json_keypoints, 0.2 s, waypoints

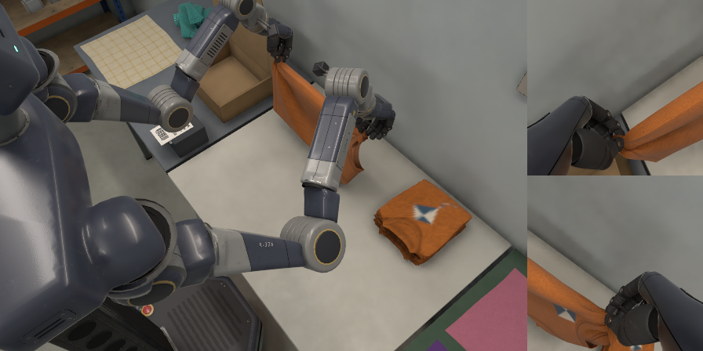R 645 -111 255, -10 0 -99, 99 0 -10, 0, tips 19 46 122, 22 59 126, 4 53 124, -12 50 122, -28 51 109. L 645 223 256, -10 0 -99, -99 0 10, 0, tips 17 -47 121, 22 -60 126, 4 -53 124, -12 -51 122, -28 -53 109. Base. Camera 126 -515 1046, 27 48 -83, 80 -60 -8
{"right": {"points": [657.7, -110.3, 374.4, 635.4, -110.6, 256.1, 655.3, -110.6, 254.0], "thumb": [19.0, 45.5, 121.8], "index": [22.0, 59.3, 126.5], "middle": [4.2, 53.2, 124.4], "ring": [-12.4, 50.2, 122.0], "little": [-27.9, 51.4, 109.3]}, "left": {"points": [657.3, 222.8, 375.7, 635.2, 223.2, 257.3, 655.1, 223.3, 255.3], "thumb": [17.4, -47.4, 121.3], "index": [22.4, -59.8, 126.3], "middle": [4.4, -52.7, 124.1], "ring": [-12.4, -50.5, 121.8], "little": [-27.6, -52.6, 109.4]}, "base": [0.0, 0.0, 0.000]}

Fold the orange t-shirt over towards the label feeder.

{"right": {"points": [643.3, -110.5, 356.7, 617.8, -110.5, 239.1, 637.6, -110.5, 236.5], "thumb": [21.8, 81.5, 97.8], "index": [18.9, 30.7, 112.8], "middle": [4.7, 43.1, 119.1], "ring": [-12.4, 50.8, 122.0], "little": [-27.8, 51.4, 109.3]}, "left": {"points": [643.1, 223.7, 358.4, 617.7, 223.8, 240.7, 637.6, 223.8, 238.1], "thumb": [22.0, -81.5, 98.2], "index": [19.2, -32.0, 113.2], "middle": [5.2, -43.4, 118.8], "ring": [-12.4, -50.6, 121.8], "little": [-27.5, -52.6, 109.4]}}
